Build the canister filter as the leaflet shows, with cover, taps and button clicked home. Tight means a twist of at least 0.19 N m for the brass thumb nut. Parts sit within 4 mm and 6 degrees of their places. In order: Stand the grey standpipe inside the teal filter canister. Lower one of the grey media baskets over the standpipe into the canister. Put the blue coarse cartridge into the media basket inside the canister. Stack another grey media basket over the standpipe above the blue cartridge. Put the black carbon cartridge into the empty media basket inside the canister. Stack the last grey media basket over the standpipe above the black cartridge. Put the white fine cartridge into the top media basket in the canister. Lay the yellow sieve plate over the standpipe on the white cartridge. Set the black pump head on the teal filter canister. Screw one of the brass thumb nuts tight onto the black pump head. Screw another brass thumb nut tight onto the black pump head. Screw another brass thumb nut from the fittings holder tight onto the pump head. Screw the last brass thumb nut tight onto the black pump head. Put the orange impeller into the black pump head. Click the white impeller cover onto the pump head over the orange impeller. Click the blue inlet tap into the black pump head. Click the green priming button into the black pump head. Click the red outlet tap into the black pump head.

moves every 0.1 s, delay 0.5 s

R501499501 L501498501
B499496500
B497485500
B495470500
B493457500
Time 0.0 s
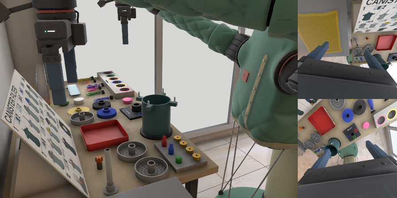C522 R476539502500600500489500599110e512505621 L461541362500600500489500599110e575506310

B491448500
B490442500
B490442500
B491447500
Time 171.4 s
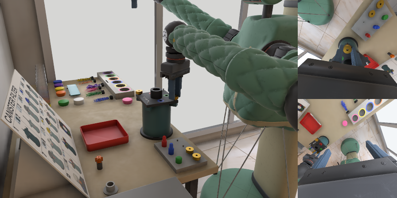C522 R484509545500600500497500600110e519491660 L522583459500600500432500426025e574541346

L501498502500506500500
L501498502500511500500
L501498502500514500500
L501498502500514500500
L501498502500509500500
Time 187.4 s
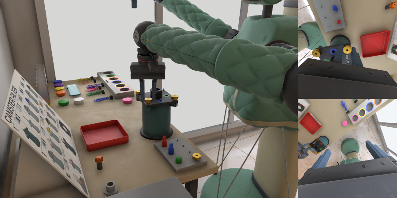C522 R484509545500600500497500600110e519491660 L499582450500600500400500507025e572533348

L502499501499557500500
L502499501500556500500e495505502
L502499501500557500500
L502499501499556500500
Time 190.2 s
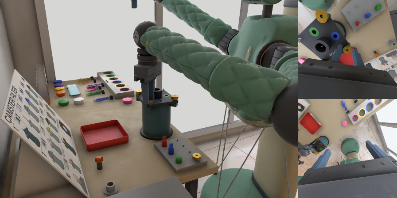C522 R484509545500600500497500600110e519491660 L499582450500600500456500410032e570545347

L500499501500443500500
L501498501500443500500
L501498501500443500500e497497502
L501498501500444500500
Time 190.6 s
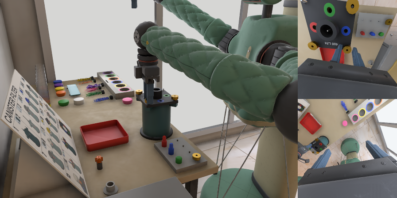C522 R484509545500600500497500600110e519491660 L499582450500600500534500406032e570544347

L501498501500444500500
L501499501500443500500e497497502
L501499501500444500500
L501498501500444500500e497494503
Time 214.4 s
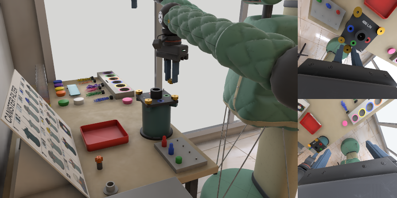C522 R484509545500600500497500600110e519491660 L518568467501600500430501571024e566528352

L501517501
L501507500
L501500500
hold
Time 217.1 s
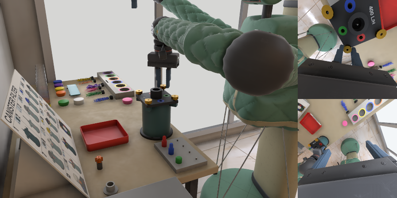C522 R484509545500600500497500600110e520491660 L513580482501600501405501531024e551527362

hold
L501498500500507501507
L501499499499518501500
L501499499499534501500e496506502
L501499499499548501500
L501499499500554500500
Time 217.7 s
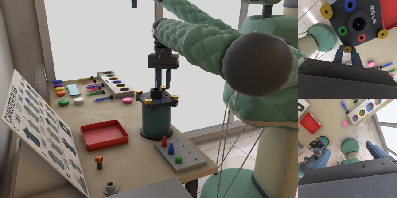C522 R484509545500600500497500600110e520491660 L513581482501600501405500531024e551527362

L500499499500556500500e495512502
L500499499500557500500
L500499500499557501500
L500499500499557501500e495511501
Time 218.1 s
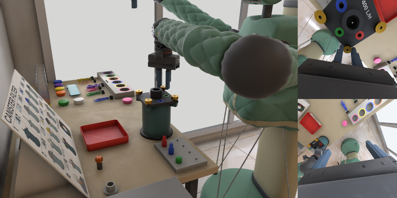C522 R484509545500600500497500600110e520491660 L513581482500600500417500555025e550528362

L500499500500557500500
L501499500500558500500
L501499500500556500500e496511501
L501499500500556500500
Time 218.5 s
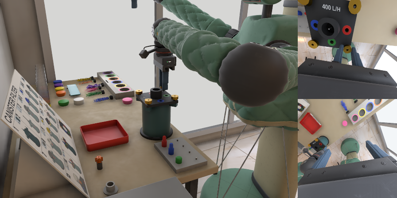C522 R484509545500600500497500600110e520491660 L513581482500600500472500596025e549533362

L501499500500557501500
L501499500500557501500e496512502
L501499500500556500500
L501499500499556500500
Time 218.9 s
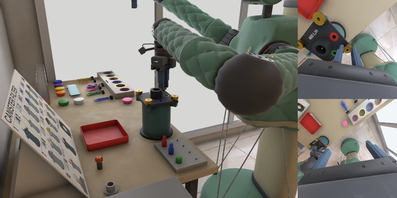C522 R484509545500600500497500600110e520491660 L513581482500600500561500579025e548537362

L501499500500557500500e496512502
L501499500500556500500
L501499500500555500500e497510501
L501499500500556500500
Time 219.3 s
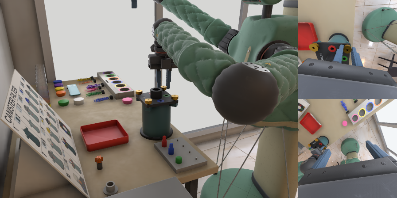C522 R484509545500600500497500600110e520491660 L513581482500600500600500508025e547541362

L501499500500556501500
L501499500500557500500e497511501
L501499500500557500500
L501499500500556500500
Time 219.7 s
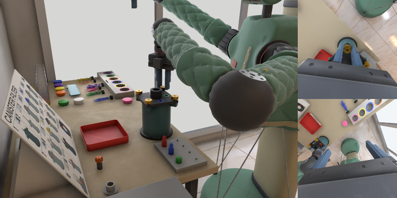C522 R484509545500600500497500600110e520491660 L513582482500600500573500432025e545545362

L501499499500554500500e497511503
L501499499500542500500
L501499499500525500510
L501499499500505500507
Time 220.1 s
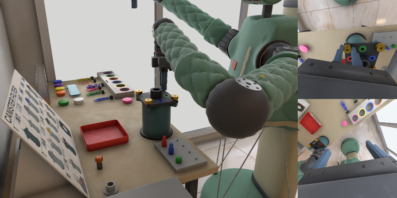C522 R484509545500600500497500600110e520491661 L513582482500600500499500400025e544549363

L501499499500487500500
L501499500500467500500e501494500
L501499501499451500500
L501498501499445500500
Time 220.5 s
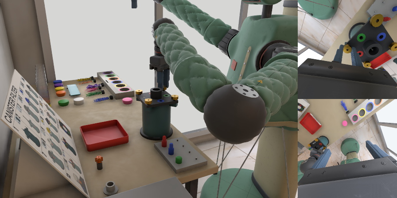C522 R484509545500600500497500600110e520491660 L513582482500600500432500427025e544552363

L501498501500442500500
L501498501500443501500e502492498
L501499500500443500500
L501499500500444500500
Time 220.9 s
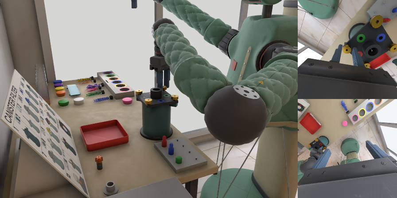C522 R484509545500600500497500600110e520491660 L513582482500600500437500422032e544552363

L501499501500444500500e501493500
L501498501500443500500
L501498500500444500500
L501498500500442500500e501493501
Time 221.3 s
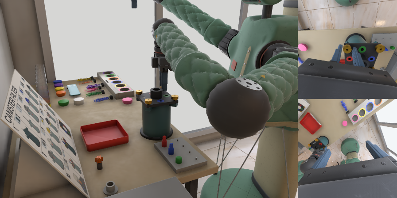C522 R484509545500600500497500600110e520491660 L513582482500600500524500403032e545548363

L501499501500443500500
L501499501500443500500e501491501
L501498500500444500500
L501498500500443500500
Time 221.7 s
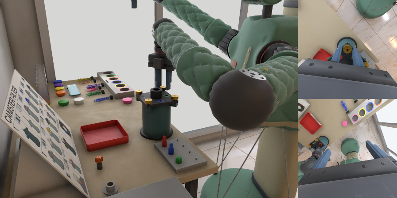C522 R484509545500600500497500600110e520491660 L513582482500600500587500451032e546544362

L501499501500444500500e500492502
L501499501500444500500
L501498501500443500500
L501499501500443500500e501492501
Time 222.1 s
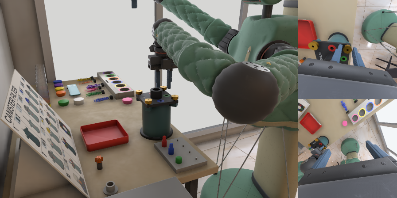C522 R484509545500600500497500600110e520491660 L513582482500600500594500533032e547540362

L501499500500444500500
L501498500500444500500
L501498501500444500500e501492500
L501498501500444500500
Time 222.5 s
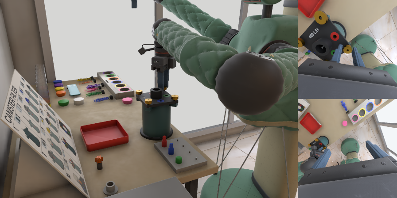C522 R484509545500600500497500600110e520491660 L513582482500600500539500592032e548535362

L501498501500445500500
L501499500500458500500
L501499500500474501500e501495501
L501499501500488501500
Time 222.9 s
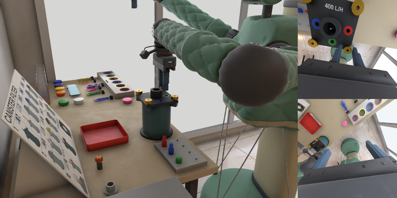C522 R484509545500600500497500600110e520491660 L513582482500600500458500591032e549532362

hold
hold
hold
L501499500500508500490
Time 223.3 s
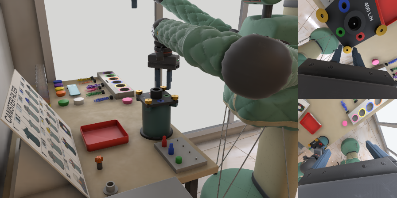C522 R484509545500600500497500600110e520491660 L513582482500600500410500543032e550528362

L501499500500518500500
L501499500500534500500
L501498500500549500500
L501498500499556500500e495511500
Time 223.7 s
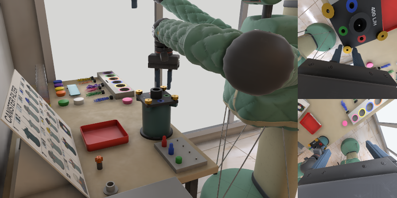C522 R484509545500600500497500600110e520491660 L513582482500600500404500527032e551526362

L501498500499556500496
L501499500500557500500e496510501
L501499500500557500500
L501499500499557500500
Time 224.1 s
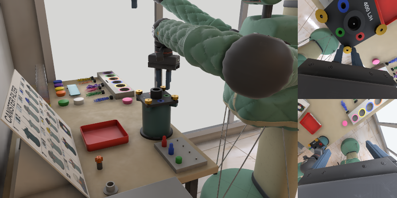C522 R484509545500600500497500600110e520491660 L513582482500600500414500552025e550529362

L501499500499557500500
L501499500500556500500e496511501
L501499500500556500500
L501499499500557500500
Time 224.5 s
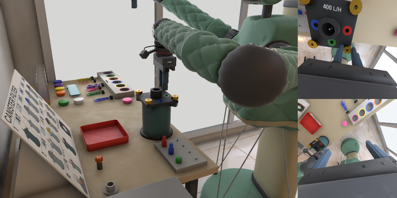C522 R484509545500600500497500600110e520491660 L513582482500600500480500598025e549533362

L501499499499558500500e496511501
L501499499499557500500
L500499500500556500500
L500499499500556500500e497510501
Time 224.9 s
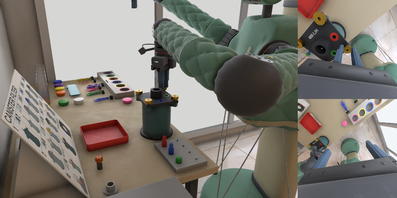C522 R484509545500600500497500600110e520491660 L513582482500600500559500581025e548537362

L500499499500557501500
L500499499500557501500
L500499499499557501500
L500499499499557501500e496511502
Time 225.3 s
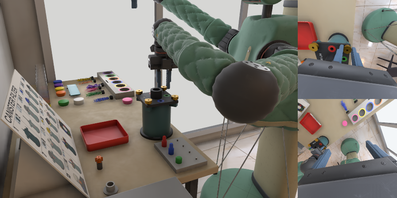C522 R484509545500600500497500600110e520491660 L513582482500600500600500509025e547541362

L500499499500556501500
L500499500500556500500e497508502
L500499500500556500500
L500499499500557500500
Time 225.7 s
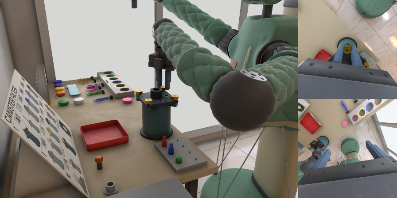C522 R484509545500600500497500600110e520491660 L513582482500600500574500433025e546545362

L500499500500554501500
L500499500500542501500e498506502
L501498500500525500510
L501498500500505500507
